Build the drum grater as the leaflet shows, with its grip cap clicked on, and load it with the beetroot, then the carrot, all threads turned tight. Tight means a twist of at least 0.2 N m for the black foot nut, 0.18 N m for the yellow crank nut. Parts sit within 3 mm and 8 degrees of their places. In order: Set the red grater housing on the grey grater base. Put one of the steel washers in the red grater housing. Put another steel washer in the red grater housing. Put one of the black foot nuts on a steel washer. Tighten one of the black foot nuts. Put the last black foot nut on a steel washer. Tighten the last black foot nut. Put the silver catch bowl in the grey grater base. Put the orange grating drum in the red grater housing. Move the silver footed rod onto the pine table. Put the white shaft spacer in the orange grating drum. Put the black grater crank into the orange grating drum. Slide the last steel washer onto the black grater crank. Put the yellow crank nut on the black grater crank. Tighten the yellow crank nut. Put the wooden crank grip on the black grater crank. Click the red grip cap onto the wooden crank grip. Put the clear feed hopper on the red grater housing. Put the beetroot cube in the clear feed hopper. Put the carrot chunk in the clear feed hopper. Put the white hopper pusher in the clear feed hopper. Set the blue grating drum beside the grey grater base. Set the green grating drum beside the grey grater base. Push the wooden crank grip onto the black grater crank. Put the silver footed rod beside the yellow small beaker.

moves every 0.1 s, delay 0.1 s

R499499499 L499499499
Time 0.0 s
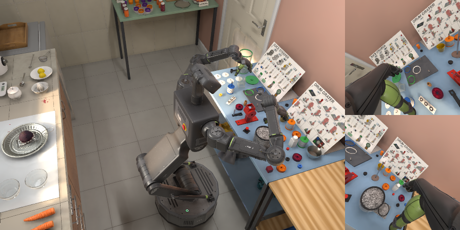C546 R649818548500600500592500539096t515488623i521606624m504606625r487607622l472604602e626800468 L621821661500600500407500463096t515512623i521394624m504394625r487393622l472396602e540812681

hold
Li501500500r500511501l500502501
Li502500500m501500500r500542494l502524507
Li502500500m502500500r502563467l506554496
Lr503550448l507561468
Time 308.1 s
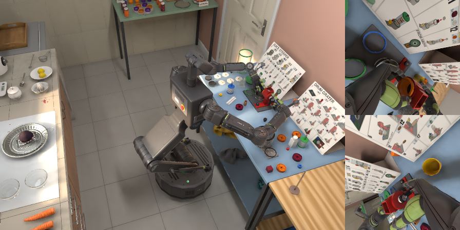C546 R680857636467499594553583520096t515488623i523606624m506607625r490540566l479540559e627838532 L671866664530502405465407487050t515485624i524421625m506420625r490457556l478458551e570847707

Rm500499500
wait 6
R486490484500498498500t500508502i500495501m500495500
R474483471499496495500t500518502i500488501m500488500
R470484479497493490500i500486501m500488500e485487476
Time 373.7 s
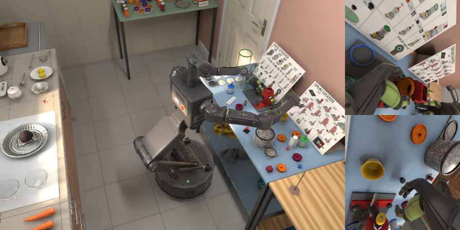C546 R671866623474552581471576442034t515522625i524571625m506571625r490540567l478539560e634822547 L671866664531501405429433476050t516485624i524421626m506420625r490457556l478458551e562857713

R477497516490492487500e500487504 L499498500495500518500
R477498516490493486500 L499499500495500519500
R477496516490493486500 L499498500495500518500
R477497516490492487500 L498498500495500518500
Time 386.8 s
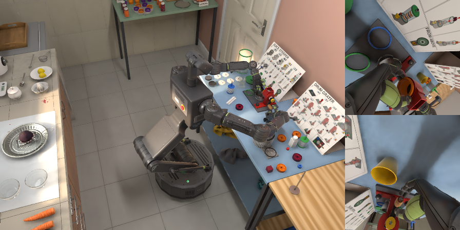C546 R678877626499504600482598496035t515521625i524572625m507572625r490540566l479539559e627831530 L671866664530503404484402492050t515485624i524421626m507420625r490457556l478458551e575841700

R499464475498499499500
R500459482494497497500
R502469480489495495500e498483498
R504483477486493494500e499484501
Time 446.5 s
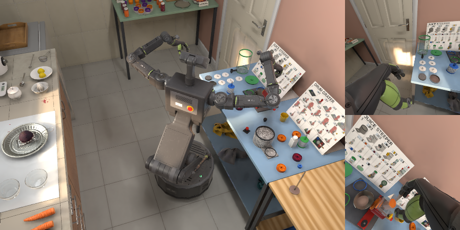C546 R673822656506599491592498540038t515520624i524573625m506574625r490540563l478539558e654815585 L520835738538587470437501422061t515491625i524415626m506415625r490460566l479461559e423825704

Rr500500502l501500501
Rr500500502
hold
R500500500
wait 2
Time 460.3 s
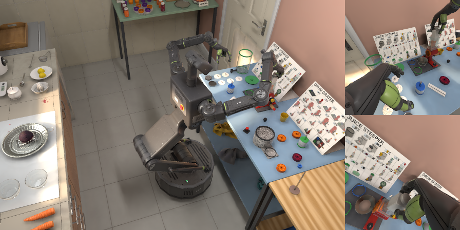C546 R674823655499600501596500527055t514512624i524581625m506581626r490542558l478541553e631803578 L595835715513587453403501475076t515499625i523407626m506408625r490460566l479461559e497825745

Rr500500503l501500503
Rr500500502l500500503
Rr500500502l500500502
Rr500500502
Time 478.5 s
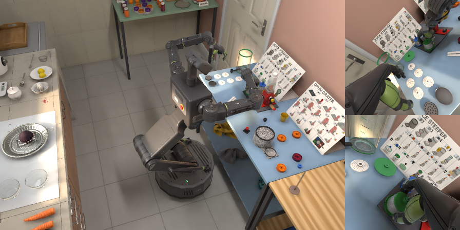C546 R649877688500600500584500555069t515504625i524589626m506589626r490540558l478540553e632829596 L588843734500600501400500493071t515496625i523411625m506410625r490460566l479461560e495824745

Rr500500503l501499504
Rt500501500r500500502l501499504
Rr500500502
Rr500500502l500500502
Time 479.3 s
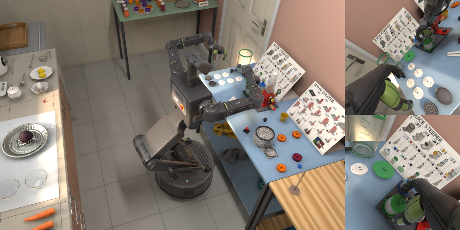C546 R649867688500600501584500555071t515504625i524590626m506590626r490540566l479539560e632824596 L588843734500600501400500493071t515496625i523410625m506410625r490460566l479461560e495824745

R492459490501500501500
R480468478502501501500
R474479464504502501500
R474487455505502501500
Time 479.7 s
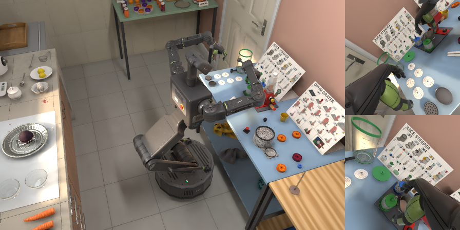C546 R642853680499600504584499554071t515504625i524590626m506590626r490540566l479539560e633817588 L587843734500600501400500493071t515496625i523411625m506410625r490460566l479461560e495824745

R482493448506503502500e508506450
R493498444506503503500
R501501443506503503500
R506502443507503503500
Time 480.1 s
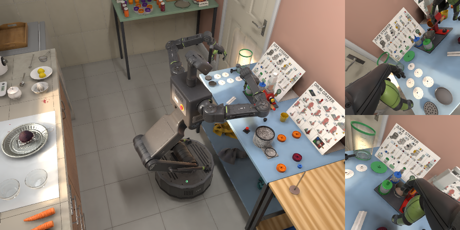C546 R639851657497599513587496550071t515504625i524590626m506590626r490540566l479539560e636820564 L588843734500600501400500493071t515496625i523410625m506410625r490460566l479461560e495824745

R511502444507503503500
R516503445508504503500
R523503448509504503500
R529504451509504503500
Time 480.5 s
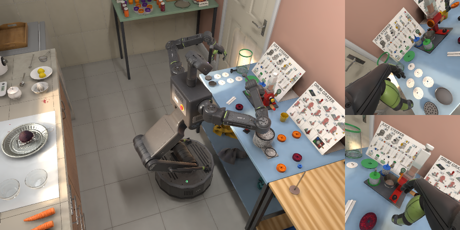C546 R646853635494596526590494544071t515504625i524590626m506590626r490540566l479539560e629826536 L587843734500600501400500493071t515496625i523411625m506410625r490460566l479461560e495824745

R534505456509504503500
R536506461509504503500
R537509473508504502500
R538513489507504502500
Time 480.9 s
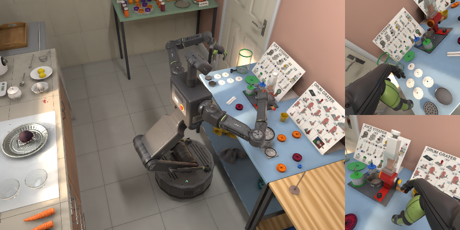C546 R662856619491592539592493538071t515504625i524590626m506590626r490540566l479539560e619830520 L587843734500600501400500493071t515496625i523410625m506410625r490460566l479461560e495824745

R536516503506503501500
R534516512505502501500
R532516515504502501500e513505518
R531516516504503501500
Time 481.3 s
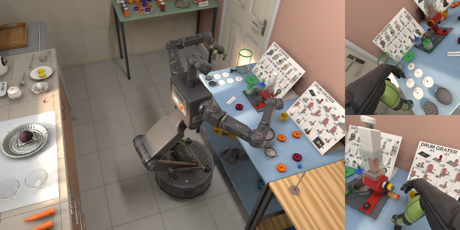C546 R677863623490588546594493534071t515504625i524590626m506590626r490540566l479539560e623834525 L588843734500600501400500493071t515496625i523410625m506410625r490460566l479461560e495824745

R524511512503502500500
R511506506
hold
hold
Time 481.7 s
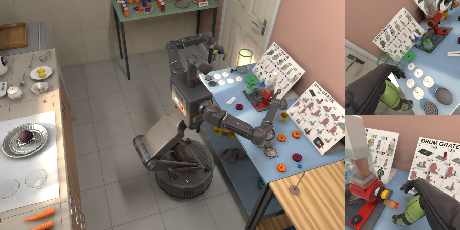C546 R683866627490587548594492533071t515504625i524590626m506590626r490540566l479539560e625835529 L588843734499600501400500493071t515496625i523411625m506410625r490460566l479461560e495824745

hold
hold
hold
R498498501
hold
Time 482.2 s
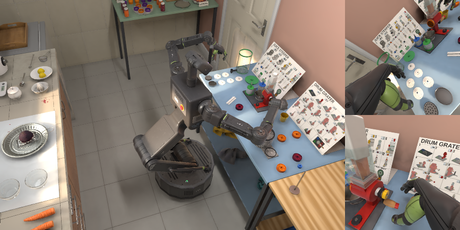C546 R683866627491587548594492533071t515504625i524590626m506590626r490540566l479539560e625835529 L588843734500600501400500493071t515496625i523410625m506410625r490460566l479461560e495824745

hold
hold
R499506503t500511500i500489500m500488500
R499513506501500500500
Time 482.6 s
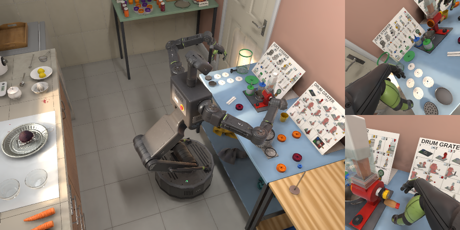C546 R683867628491587548594492533066t515506625i524587626m506587626r490540566l479539560e625835530 L588843734500600501400500493071t515496625i523410625m506410625r490460566l479461560e495824745

R498515507t500510500i500489500m500488500
R498513506t500510500i500493500
R498511506i500494500m500494500
R498510506t500503500i500495500m500495500
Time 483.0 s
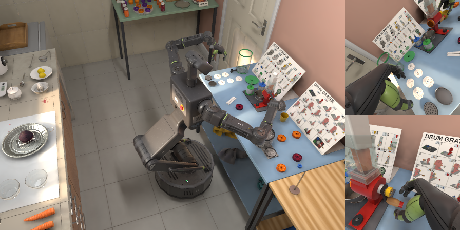C546 R682873631490587549594492533040t515520625i524575626m506575626r490540566l479539560e626838532 L588843734500600501400500493071t515496625i523410625m506410625r490460566l479461560e495824745

R498509506i500498500m500499500
R498508505t500507498i499495499m500496498r500500499l500500499
R499505503t500502500i500499500m500499500r500500501l501500500
hold
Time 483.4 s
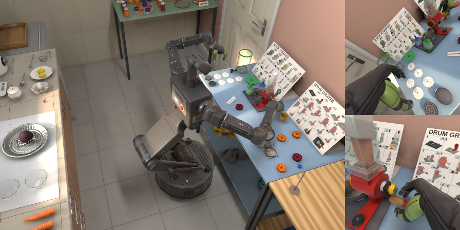C546 R682877633490587549594492533031t515524624i523570625m506570625r490540565l479539559e627840533 L588843734500600501400500493071t515496625i523410625m506410625r490460566l479461560e495824745

R499499499500500499500r500500501
hold
hold
hold
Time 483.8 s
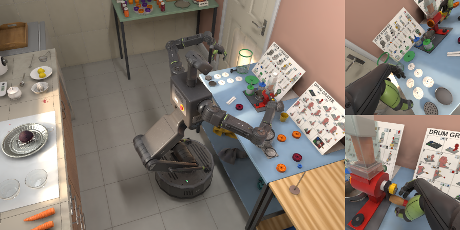C546 R682877633491587549594491533034t515522625i524571626m506571626r490540566l479539560e627840533 L588843734500600501400500493071t515496625i523410625m506410625r490460566l479461560e495824745

Rt500507500i500494500m500494500
hold
Rt500506500i500494500m500494500
Rt500506500i500494500m500494500
Ri500493500m500494500
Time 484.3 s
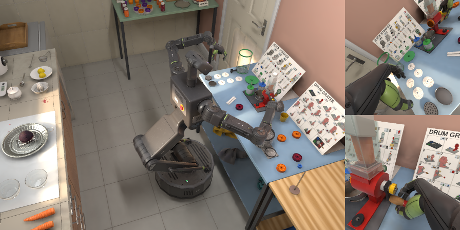C546 R682877633491587549594491533020t515529625i524565626m506564626r490540566l479539560e627840533 L588843734500600501400500493071t515496625i523410625m506410625r490460566l479461560e495824745

Rt500501499i500499499m500494499
Rt500505499i499497499m500498499r500500499
Rt501511497i499496498m500498498r500501498l500500498
Rt501514497i499494499m500497498r500500497
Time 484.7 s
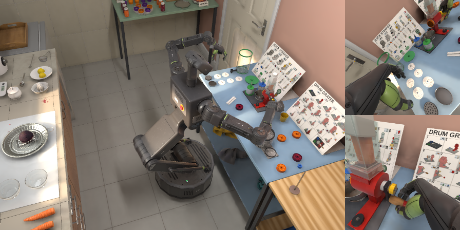C546 R682877633491587549594491533018t515530625i524563626m506562626r490540566l479539559e627840533 L588843734500600501400500493071t515496625i523410625m506410625r490460566l479461560e495824745

Rt501510497i499495499r500500497l500500497
Ri499494498m500495498r500500497
Rr500500497l501500498
Rr500500497l501501498
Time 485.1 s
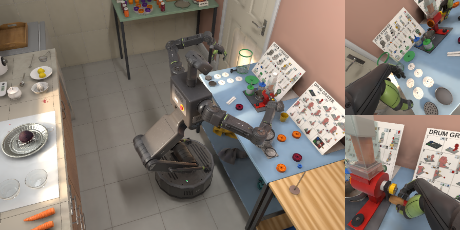C546 R682877633491587549594491533017t515531624i524563626m506562626r490540562l479539556e627840533 L588843734500600501400500493071t515496625i523411625m506410625r490460566l479461560e495824745

Rt500510497r500500497l500501498
Rl500500498
Rr500501497l500500498
R497499499l500501498
R496499498t501511498m500495498l500501498
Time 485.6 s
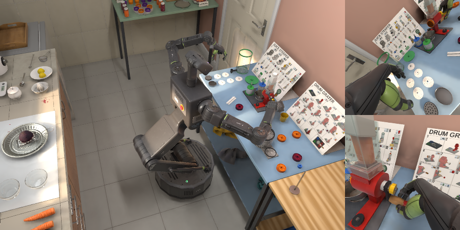C546 R682877633491587549594491533017t515531624i524563625m506562626r490541558l479540553e627840533 L588843734500600501400500493071t515496625i523410625m506410625r490460566l479461560e495824745

R496499498r499501499
R497499499t501511497i499494499l500501499
R498499499t501512497r500501499
Ri499493498r500501499
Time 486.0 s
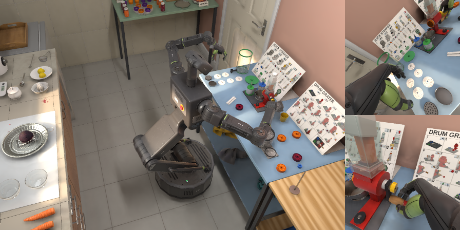C546 R681877633491587549594491532016t515531625i524563626m506562626r490542557l478542551e626840532 L588843734500600501400500493071t515496625i523410625m506410625r490460566l479461560e495824745

Rm500494498r500501499
Rr500501499
Rt501512496
R501499500
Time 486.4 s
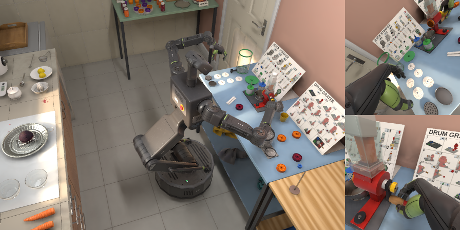C546 R680877633491587549594491532016t515531625i524563626m506562626r490543556l478542551e626840532 L588843734500600501400500493071t515496625i523410625m506410625r490460566l479461560e495824745

hold
hold
hold
Rt500506498i499497499m500497498
Rt500500501i500500501m500499500
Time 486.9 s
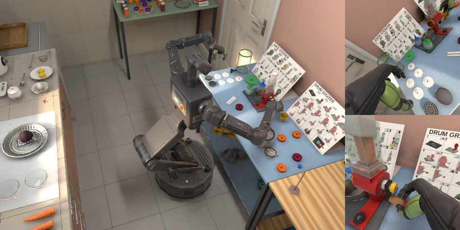C546 R681877633491587549594491533017t515531624i524563626m507562626r490543556l478542551e626840532 L588843734500600501400500493071t515496625i523410625m506410625r490460566l479461560e495824745

Rt500498500i500502500m500502500
Rt500496500i500504500m500504500
Rt500490499i500510499m500512499r500499502l500499501
Rr500497503l500500503
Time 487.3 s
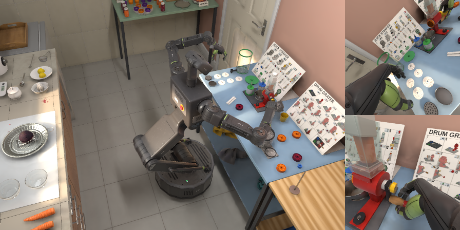C546 R681877633491587549594491533027t515525624i524568626m507567625r490542556l478542551e626840532 L588843734500600501400500493071t515496625i523410625m506410625r490460566l479461560e495824745

Rt500495500m500507500r500498506l500499504
Rm500501500r500499504
Rl501498505
Ri499500500r500500502
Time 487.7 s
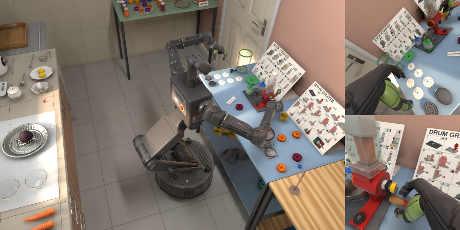C546 R681877633491587549594491533038t515520624i524574625m507574625r490540561l478540556e626840532 L588843734500600501400500493071t515496625i523410625m506410625r490460566l479461560e495824745

Rr500500502
Rr500500502l500500502
R500490495r500500502
R502475486r500500502
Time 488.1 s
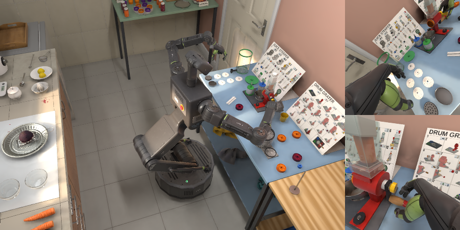C546 R681876632491587549594491533038t515520624i523574625m507573625r490540564l479539559e626839532 L588843734499600501400500493071t515496625i523410625m506410625r490460566l479461560e495824745

R504466474503501500500r500500502
R504469465506503501500
R505477458510505502500
R505487453514507502500
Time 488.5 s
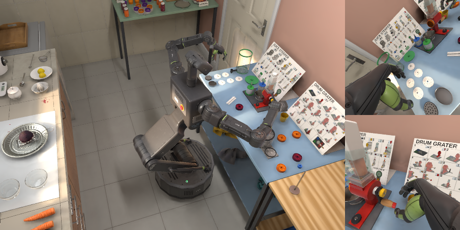C546 R683863619492582557596490528038t515520624i523574625m507573625r490540566l479539560e620835521 L587843734500600501400500493071t515496625i523411625m506410625r490460566l479461560e495824745

R505491450516509501500
R505491450515510500500
R505490451515511499500
R504490453514511499500
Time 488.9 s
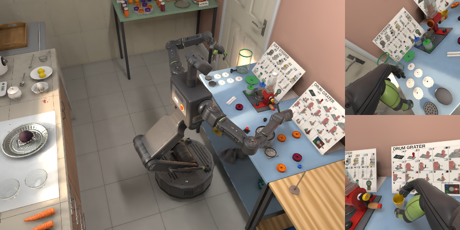C546 R687859598502567574598486510038t515520624i523574625m507573625r490540566l479539560e606833507 L588843734500600501400500493071t515496625i523410625m506410625r490460566l479461560e495824745

R503490453514512499500
R502490452513513498500
R501491451512514497500
R500490452512514497500
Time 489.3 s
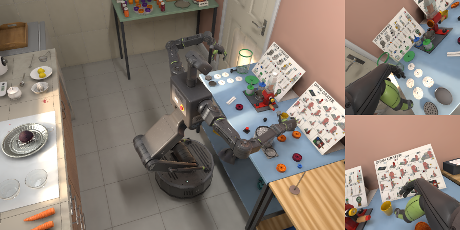C546 R689855578519551584598483488038t515520624i523574625m507573625r490540566l479539560e593827498 L588843734500600501400500493071t515496625i523410625m506410625r490460566l479461560e495824745

R499490451511514497500
R498491450510515497500
R496493451510515497500
R494494451510515497500
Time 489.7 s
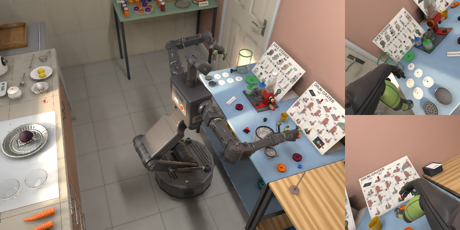C546 R689850556540536584592483464038t515520624i523574625m507573625r490540566l479539560e580826493 L587843734500600501400500493071t515496625i523410625m506410625r490460566l479461560e495824745

R492494450509515496500e470507492
R490495450508516496500e470505494
R489496450508516496500
R487497450508516497500
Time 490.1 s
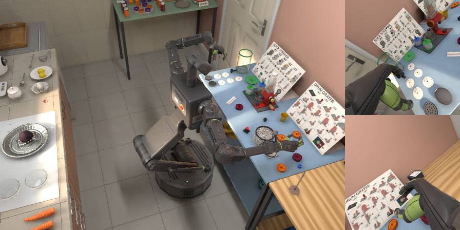C546 R686848534560523576580484442038t515520624i523574625m507573625r490540566l479539560e567828491 L587843734500600501400500493071t515496625i523410625m506410625r490460566l479461560e495824745

R485497451507517497500
R483498452506517497500
R481499453506517497500
R479501454506517497500e477499501
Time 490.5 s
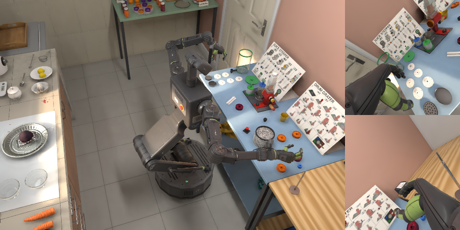C546 R680847511579512560562488422038t515520624i523574625m507573625r490540566l479539560e556826490 L587843734500600502400500493071t515496625i523410625m506410625r490460566l479461560e495824745

R477502455506516497500e478495502
R475502455505516497500e479493502 Le500499500
R473502457505517498500e479493503
R471504458505517498500e479496503 L501500501e498495499
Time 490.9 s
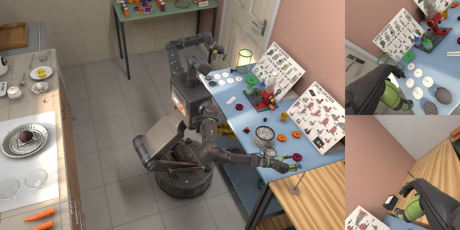C546 R669848491592505540540493409038t515520624i523574625m507573625r490540566l479539560e546823491 L587842733500600502400500493071t515496625i523410625m506410625r490460566l479461560e495824745

R470507460505517498500e480499504 Le499497500
R470505460504517498500e480498504
R481505467504514499500
R500503478503511499500
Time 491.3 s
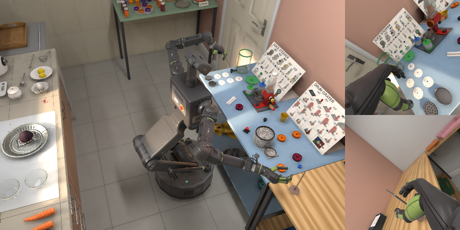C546 R658851473598500517517499402038t515520624i523574625m507573625r490540566l479539560e539823492 L587843733500600502400500493071t515496625i523410625m506410625r490460566l479461560e495824745

R517502490501507500500
R525501498
R521500502
R510499502
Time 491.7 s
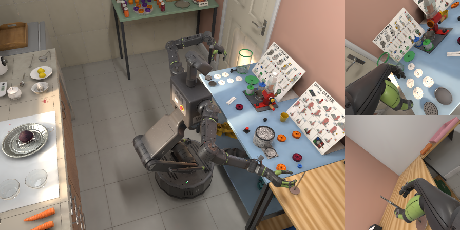C546 R666852470599500511511500401038t515520624i523574625m507573625r490540566l479539560e548822491 L588843733500600502400500493071t515496625i523410625m506410625r490460566l479461560e495824745

hold
R500498501
hold
R505499502t500505500i500495500m500495500
